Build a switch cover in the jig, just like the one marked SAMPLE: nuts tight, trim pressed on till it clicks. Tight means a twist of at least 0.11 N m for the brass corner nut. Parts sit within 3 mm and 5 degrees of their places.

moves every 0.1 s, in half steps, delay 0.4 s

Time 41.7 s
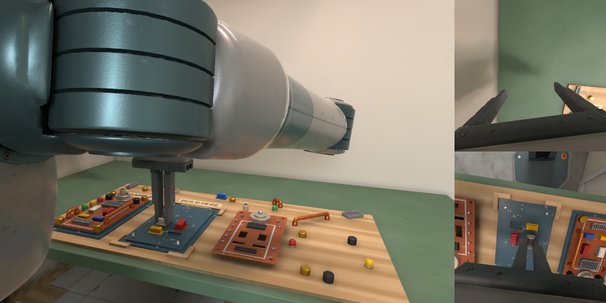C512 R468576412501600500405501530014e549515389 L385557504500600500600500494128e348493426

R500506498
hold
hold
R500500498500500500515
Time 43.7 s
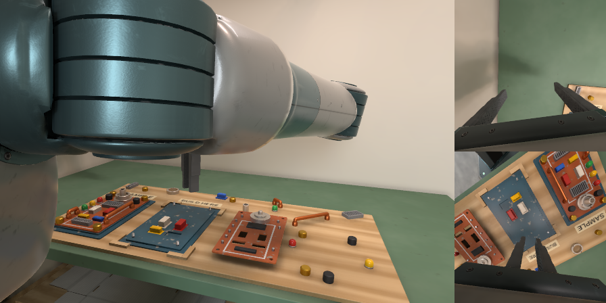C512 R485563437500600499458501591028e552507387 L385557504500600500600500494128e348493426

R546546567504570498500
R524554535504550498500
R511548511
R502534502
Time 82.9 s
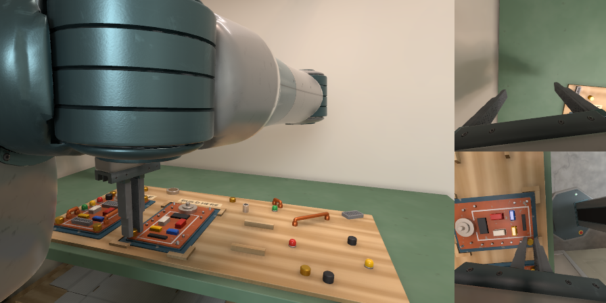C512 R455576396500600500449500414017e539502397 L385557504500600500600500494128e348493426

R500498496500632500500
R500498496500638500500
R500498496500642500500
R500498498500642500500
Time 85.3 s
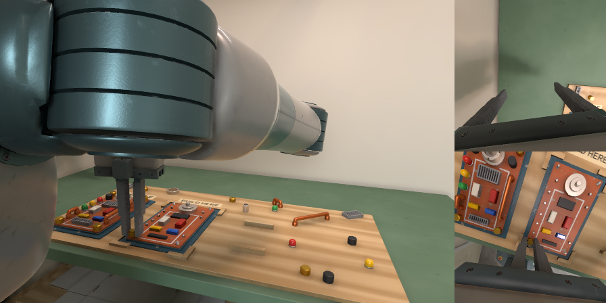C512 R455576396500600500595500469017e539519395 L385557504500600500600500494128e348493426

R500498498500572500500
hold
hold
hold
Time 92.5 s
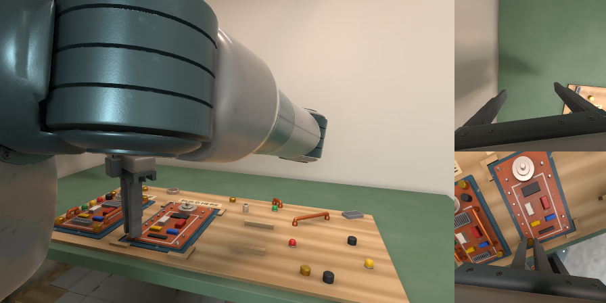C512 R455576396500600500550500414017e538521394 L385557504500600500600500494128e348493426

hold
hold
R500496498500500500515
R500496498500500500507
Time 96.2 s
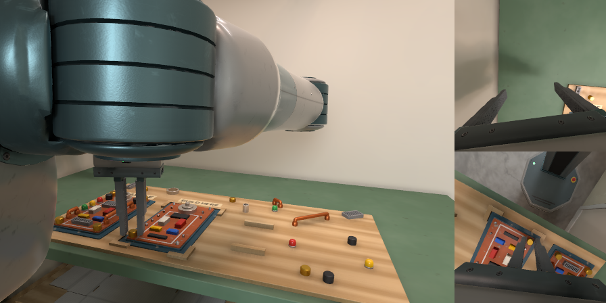C512 R455576396500600500400500495024e539506396 L385557504500600500600500494128e348493426

hold
R500500498500524500500
R500500498500564500500
R500500498500602500500
R500500498500622500500e500512498
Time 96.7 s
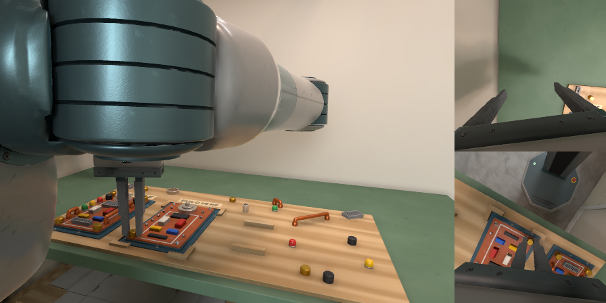C512 R455576396500600500400500494017e539506396 L385557504500600500600500494128e348493426

R500498498500630500500
R500498498500632500500
R500498498500632500500
R500498498500632500500
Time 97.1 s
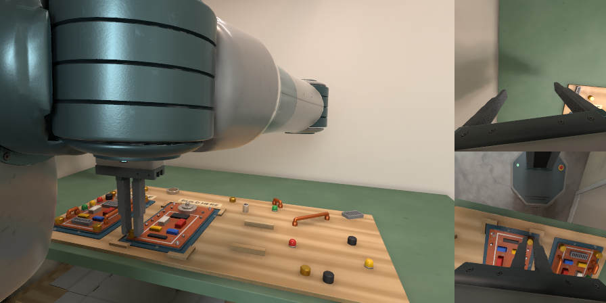C512 R455576396500600500405500533017e539507396 L385557504500600500600500494128e348493426

R500498498500632500500e502514498
R500498498500632500500
R500498498500632500500
R500498498500632500500
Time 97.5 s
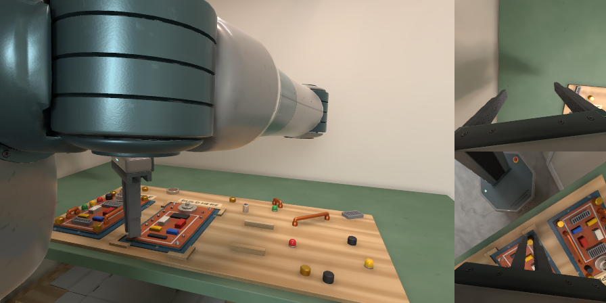C512 R455576396500600500455500589017e539509396 L385557504500600500600500494128e348493426

R500498498500632500500e500514498
R500498498500632500500
R500498498500632500500
R500498498500632500500
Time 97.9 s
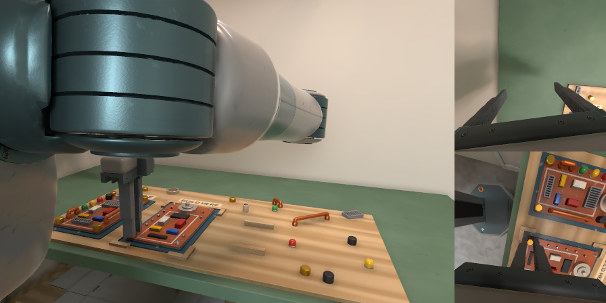C512 R455576396500600500540500592017e539512396 L385557504500600500600500494128e348493426

R500498498500632500500
R500498498502632500500
R500498498502632500500e500512498
R500498498502632500500
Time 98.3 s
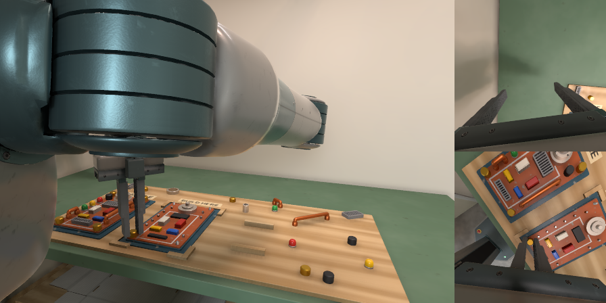C512 R455576396500600500593500537017e539515395 L385557504500600500600500494128e348493426

R500498498500632500500
R500498498500632500500
R500498498500610500500
R500498498500568500500
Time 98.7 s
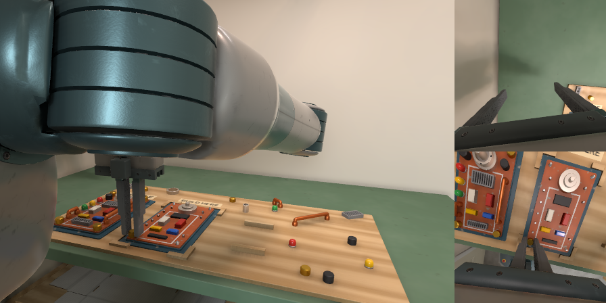C512 R455576396500600500596500470017e538518395 L385557504500600500600500494128e348493426

hold
hold
hold
hold
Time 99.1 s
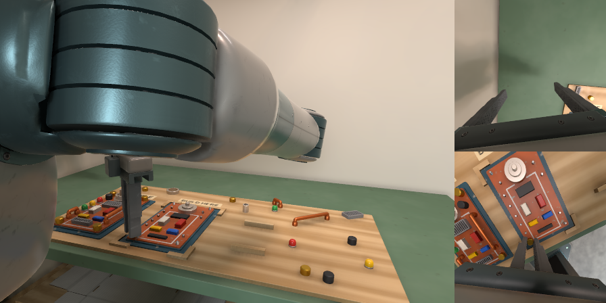C512 R455576396500600500551500414018e538521395 L385557504500600500600500494128e348493426

R500498498500518500500
R500498498500534500500
R500498498500532500500
hold
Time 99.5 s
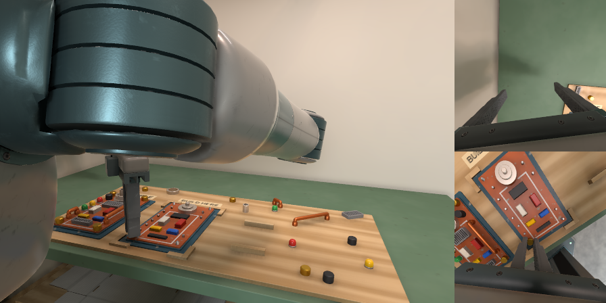C512 R455576396500600500547500412017e538521395 L385557504500600500600500494128e348493426

hold
hold
hold
R500498498502500500515
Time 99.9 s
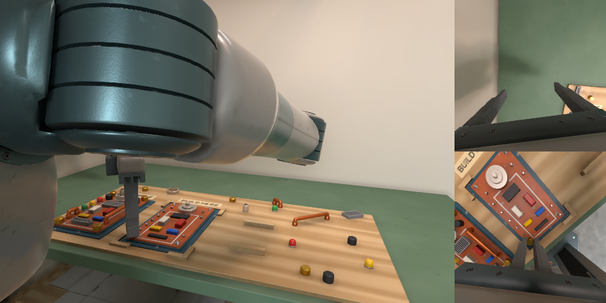C512 R455576396500600500533500406017e538522394 L385557504500600500600500494128e348493426

R500498498502500500504
R500488498
R500472498
R508450508500486500500e514444505
R521428523500460500500e526408502
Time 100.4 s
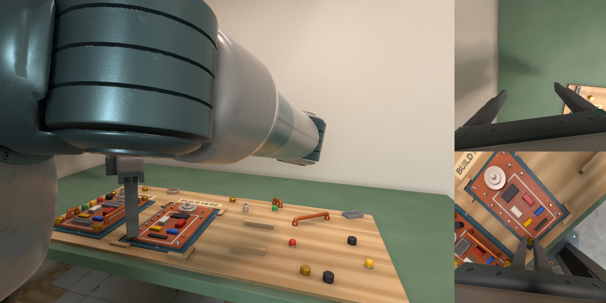C512 R455576396500600500533500406021e538522395 L385557504500600500600500494128e348493426

R543430544500432500500e547412487
R562452562498414500500e556444473
R577478578498406500514
R583494585500404500500
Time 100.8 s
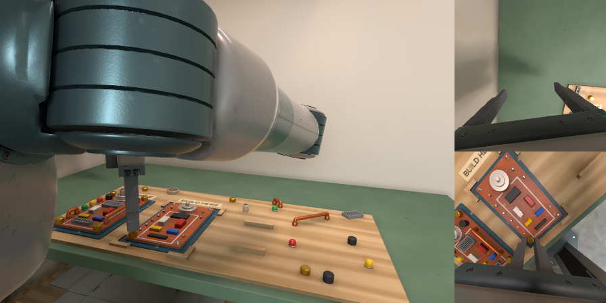C512 R456569398500600500541500409021e539514395 L385557504500600500600500494128e348493426

R585498589502404500500
R585498589502402500500
R583498589502402500500
R583498589502402500500
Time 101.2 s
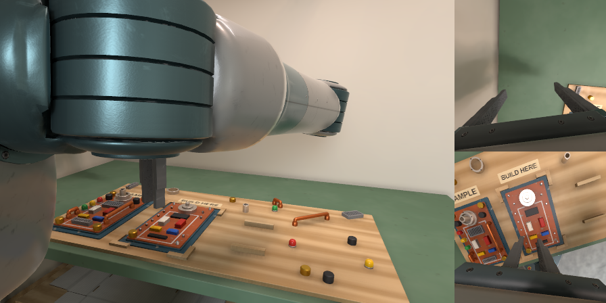C512 R467563410500600499581499441035e549506390 L385557504500600500600500494128e348493426

R583500589502402500500
R583500587502402500500
R583500587502402500500
R583500589502402500500
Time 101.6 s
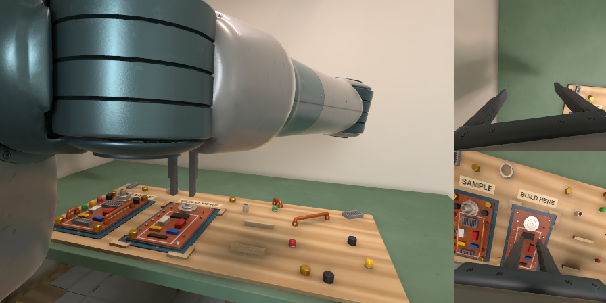C512 R482563425500600499600500494035e555506385 L385557504500600500600500494128e348493426

R583502589502402500500
R579516585502400500500
R573534578502402498500
R551550553502418498500
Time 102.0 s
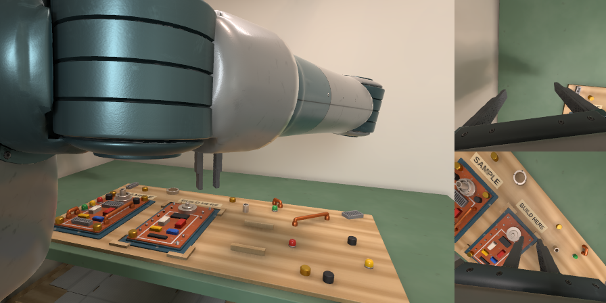C512 R496563441499600499587501550035e558505383 L385557504500600500600500494128e348493426

R528556528504440498500
R511548509504466500500
R502534502502484500500
R500518498
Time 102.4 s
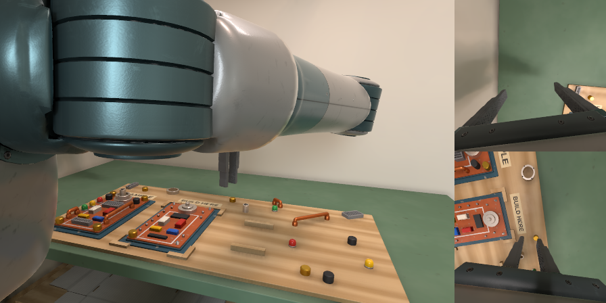C512 R508568455500600499547501588035e556506385 L385557504500600500600500494128e348493426

R498508498
R498502498
hold
hold
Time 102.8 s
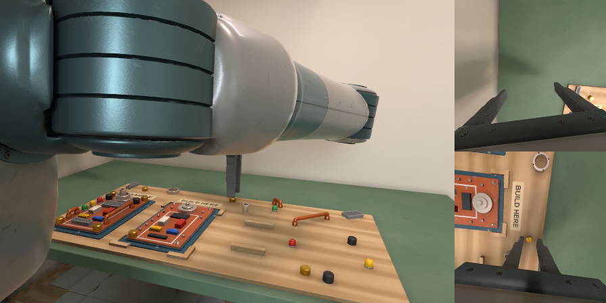C512 R510575456500600500533500594035e556509384 L385557504500600500600500494128e348493426

R498506496
R498514494
R500518494
R500514494
R500508496
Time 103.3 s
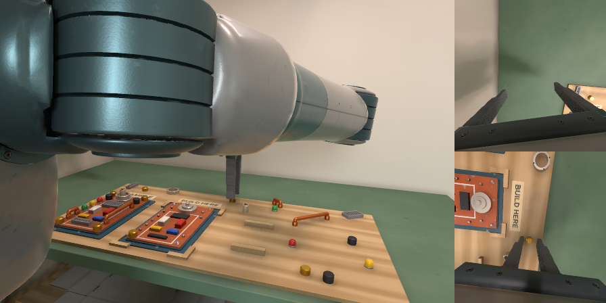C512 R510576456500600500533500594035e556509384 L385557504500600500600500494128e348493426

hold
R500500498
R500500498500500500465
hold
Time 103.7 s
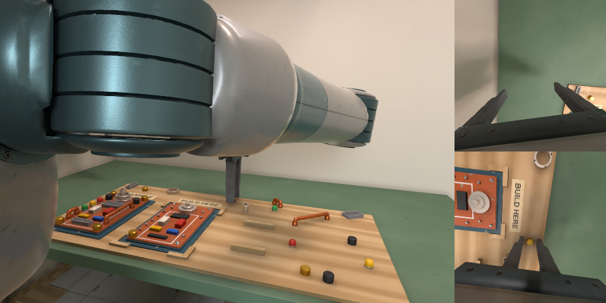C512 R510579455500600500533500594035e556511384 L385557504500600500600500494128e348493426

hold
hold
hold
hold
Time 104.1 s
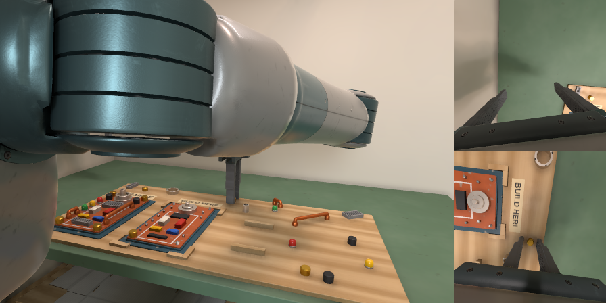C512 R510579455500600500533500594020e556511384 L385557504500600500600500494128e348493426

R498500498
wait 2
R500482498500492500500
R500464498500480500500
R500446498502448500500
R498440494500418500500e498464506
R493440488500396500500e500462504
R487446483500386500500
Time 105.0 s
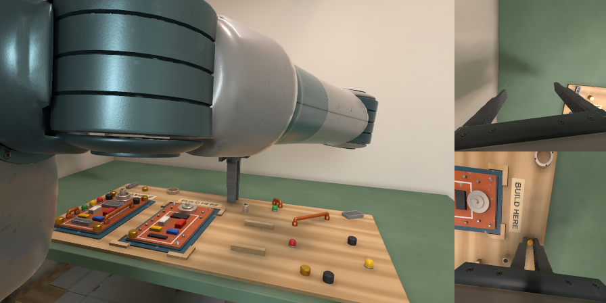C512 R510578455500600500531500595017e556510384 L385557504500600500600500494128e348493426

R480458471500384500500
R474472461500384500500
R469484456498384500500
R465492452498384500500
